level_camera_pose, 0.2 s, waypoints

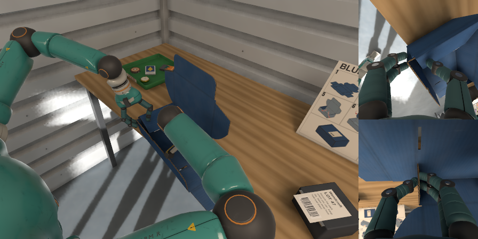R 66 575 496, 36 88 30, -61 -2 79, 0, tips 0 -7 145, 12 7 146, -12 7 146. L -139 548 629, 31 95 4, 95 -31 10, 35, tips 0 24 143, 12 -30 146, -12 -27 146. Base. Camera 1424, 0 65 76, 100 0 0
R516644374536588530439498579000t500500500i500500500m500500500 L465637407531595504595469510035t500500500i500500500m500500500 B500500500

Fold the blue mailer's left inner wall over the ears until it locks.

R517647374536589528439499579000t500521488i500483492m500483492 L466637409528596505595472516039t500502500i500496500m500496500
